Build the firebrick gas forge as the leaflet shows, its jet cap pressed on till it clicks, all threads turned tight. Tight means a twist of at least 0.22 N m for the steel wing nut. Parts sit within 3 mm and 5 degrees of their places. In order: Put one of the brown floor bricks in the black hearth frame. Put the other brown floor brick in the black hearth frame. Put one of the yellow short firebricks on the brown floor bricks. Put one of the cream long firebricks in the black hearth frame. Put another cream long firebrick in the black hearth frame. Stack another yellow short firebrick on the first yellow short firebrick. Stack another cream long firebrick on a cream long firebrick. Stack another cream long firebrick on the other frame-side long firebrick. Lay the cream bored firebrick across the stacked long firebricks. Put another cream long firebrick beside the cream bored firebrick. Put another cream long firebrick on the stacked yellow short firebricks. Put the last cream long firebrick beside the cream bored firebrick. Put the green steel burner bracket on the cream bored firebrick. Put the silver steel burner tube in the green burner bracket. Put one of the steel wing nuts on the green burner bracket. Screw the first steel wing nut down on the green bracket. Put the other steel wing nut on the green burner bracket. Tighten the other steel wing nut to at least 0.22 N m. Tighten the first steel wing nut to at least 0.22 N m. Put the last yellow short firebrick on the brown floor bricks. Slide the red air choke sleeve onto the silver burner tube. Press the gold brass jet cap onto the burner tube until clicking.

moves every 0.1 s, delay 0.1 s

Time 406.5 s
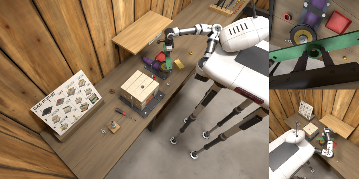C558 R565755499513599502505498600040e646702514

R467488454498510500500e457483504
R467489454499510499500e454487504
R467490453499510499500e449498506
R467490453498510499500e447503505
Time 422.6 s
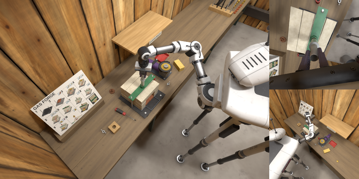C558 R510735427500600499599500483023e594693455

R500505500
hold
hold
hold
R500510500
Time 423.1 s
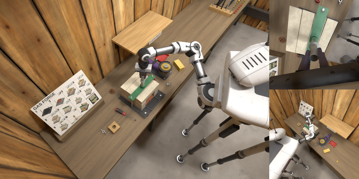C558 R510736427500600499599500483023e595694455

R500520500
R501524500
R500521500
R500520500e500512505
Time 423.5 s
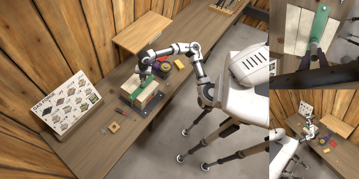C558 R510744427500600499599500483023e595698457

R500518500
R501514499
R501509499
R500504500
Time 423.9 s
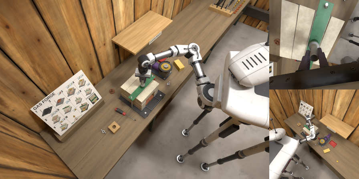C558 R510751427500600499598500483023e595701458

hold
hold
R499500500500500500500
hold
hold
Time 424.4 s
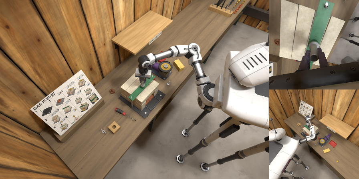C558 R510751427499600499598500483023e595701458

R500500500
R500499500
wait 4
R500500500500500500510
hold
hold
